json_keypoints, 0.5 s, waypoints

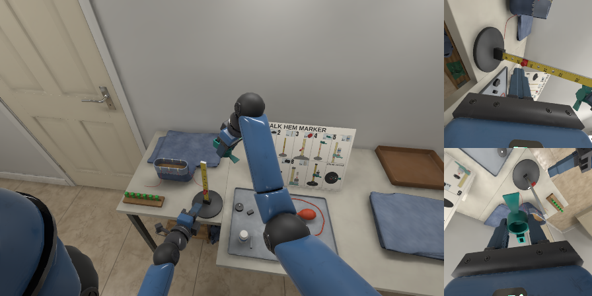R 589 165 1138, 12 32 -94, -88 47 5, 41. L 455 233 929, 94 -3 -35, 35 -1 94, 0. Base. Camera 107 24 1671, 66 21 -72, 30 -95 0
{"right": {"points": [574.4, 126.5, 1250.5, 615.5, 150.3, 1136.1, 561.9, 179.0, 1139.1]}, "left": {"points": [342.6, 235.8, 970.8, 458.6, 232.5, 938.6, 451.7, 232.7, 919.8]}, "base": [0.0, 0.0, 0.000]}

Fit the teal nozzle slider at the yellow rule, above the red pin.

{"right": {"points": [543.9, 150.3, 1238.3, 571.3, 191.0, 1125.4, 516.2, 190.8, 1125.4]}, "left": {"points": [342.3, 235.5, 969.9, 458.5, 232.6, 938.6, 451.7, 232.6, 919.8]}, "base": [0.0, -0.1, 0.000]}
